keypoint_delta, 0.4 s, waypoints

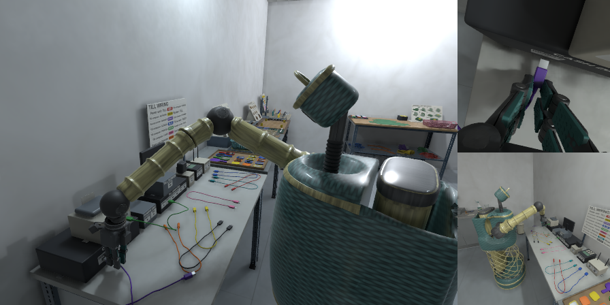R -378 624 674, -13 99 4, 31 0 95, 14. Base. Camera 1474, 1 31 95, 100 -2 0

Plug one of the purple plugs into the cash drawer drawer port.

R487500504505500513497500487 B500500500
